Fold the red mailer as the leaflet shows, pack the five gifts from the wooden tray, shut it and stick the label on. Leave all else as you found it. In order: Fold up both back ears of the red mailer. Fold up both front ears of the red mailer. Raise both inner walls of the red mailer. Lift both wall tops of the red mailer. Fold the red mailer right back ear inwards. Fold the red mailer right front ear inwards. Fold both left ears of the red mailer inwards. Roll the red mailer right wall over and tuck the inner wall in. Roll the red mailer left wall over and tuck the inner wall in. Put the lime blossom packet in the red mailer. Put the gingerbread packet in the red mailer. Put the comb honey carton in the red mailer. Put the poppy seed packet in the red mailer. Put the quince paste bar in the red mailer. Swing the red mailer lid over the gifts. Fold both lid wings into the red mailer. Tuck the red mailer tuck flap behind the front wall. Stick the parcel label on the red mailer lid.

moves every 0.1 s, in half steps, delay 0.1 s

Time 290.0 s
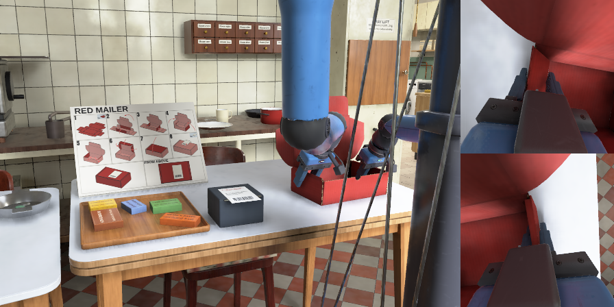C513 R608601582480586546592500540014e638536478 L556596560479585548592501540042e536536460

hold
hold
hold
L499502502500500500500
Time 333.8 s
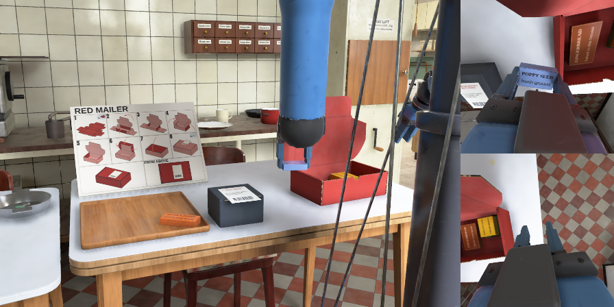C513 R640567583479585548592500539036e638536479 L548578541499600500600501509069e535535464

L614502537501480498500
L614500537498478499500
L614500537498478499500
L614500537501480498500
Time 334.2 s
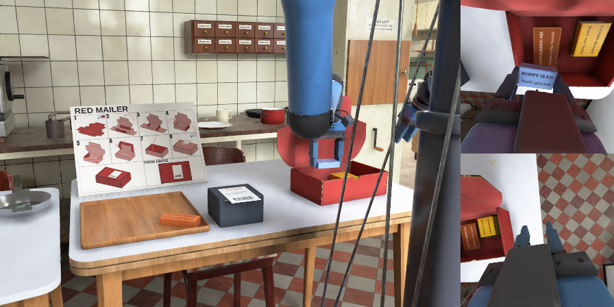C513 R640567583479585548592500539036e638536479 L573579549499600499597501525069e543532476

L611502534501482498500
L585510524501486498500
L555516516501490498500
L525512508501494498500
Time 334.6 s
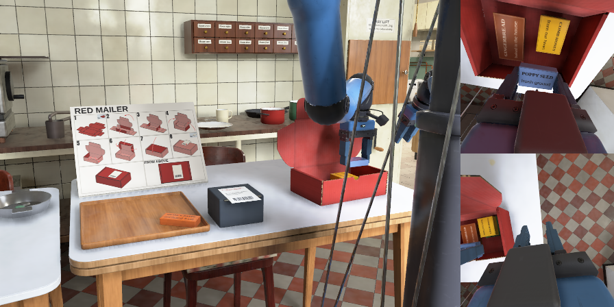C513 R640567583479585548592500539036e638536479 L594579555499600499593501536069e554526488

L507502504
hold
hold
L500532500
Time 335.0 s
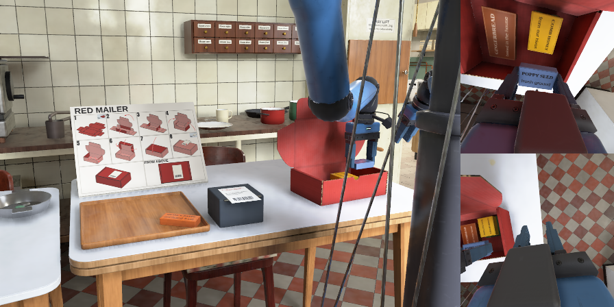C513 R640567583479585548592500540036e638536479 L599581557500600500592500540069e556525489

L502566501
L502582501
L500584500
L500562500
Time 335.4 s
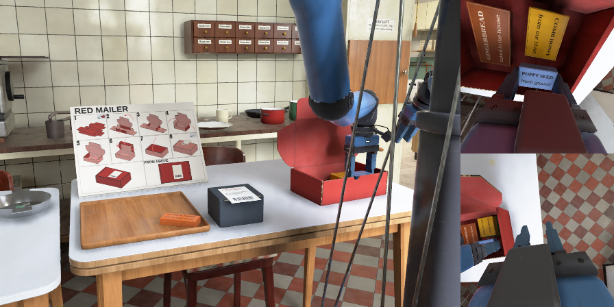C513 R640567583479585548592500539036e638536479 L599594557499600499592501540069e556525490

L500532500
L500512500
hold
hold
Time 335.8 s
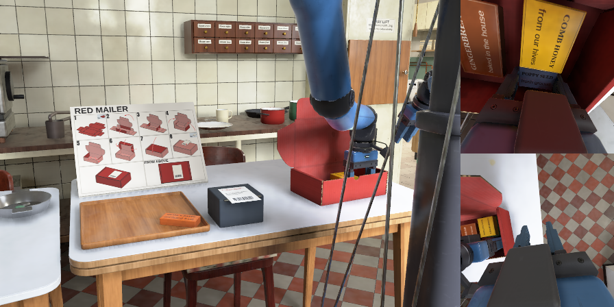C513 R640567583479585548592500540036e638536479 L599603557500600500592500540069e557524492

hold
L500500500500500500510
L500500500500500500509
hold
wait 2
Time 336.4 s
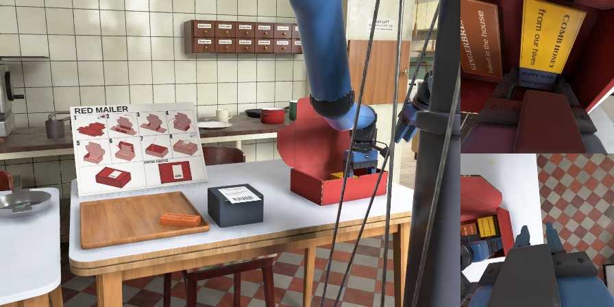C513 R640567583479585548592500540036e638536479 L599603557500600500592500540079e557524492

hold
L500480500
L500444500
L497414497
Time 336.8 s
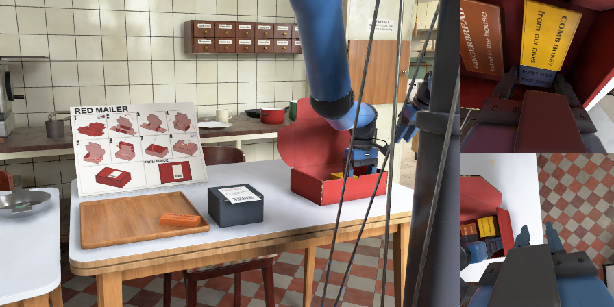C513 R640567583479585548592500540036e638536479 L599599557500600500592500540078e557524491

L493396496500498500500
L467412489500494500500
L423454475499490502500
L394486466499486502500
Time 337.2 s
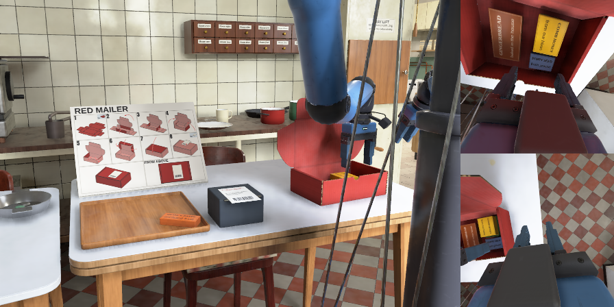C513 R640567583479585548592500540036e638536479 L594580555500600501591499542078e554527487

L384498462498484499500
L384502462500482500500
L384504462499482502500
L384502462499484502500
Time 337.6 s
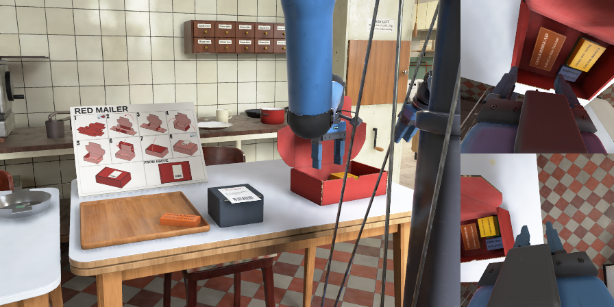C513 R640567583479585548592500540036e638536479 L568580548501600501585499553078e542533475

L384502462499484502500
L386502461499482502500
L387502456499482502500
L386502453500482503500
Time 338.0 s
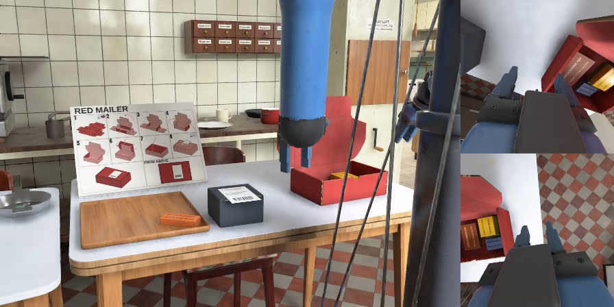C513 R640567583479585548592500540036e638536479 L543580539501600500577499564078e534535463

L389502450500480503500
L393502446499478502500
L394500442499476502500
L394500439500476503500
